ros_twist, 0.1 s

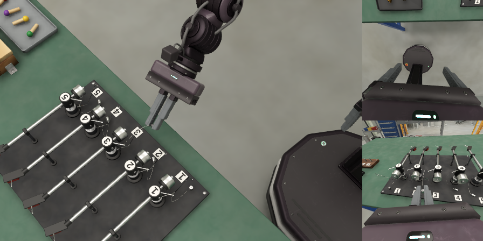R 533 -385 69, 83 27 -50, 31 -95 0, 7. L 302 -55 203, 0 0 -100, 0 -100 0, 110. Camera 688 -65 796, -25 -36 -90, -79 61 -2

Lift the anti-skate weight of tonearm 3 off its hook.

right_twist: {linear: {x: 0.014, y: 0.013, z: 0.162}, angular: {x: 0.00, y: 0.00, z: 0.00}}
right_gripper: {position: 0.006}
left_twist: {linear: {x: 0.000, y: 0.000, z: 0.000}, angular: {x: 0.00, y: 0.00, z: 0.00}}
left_gripper: {position: 0.110}
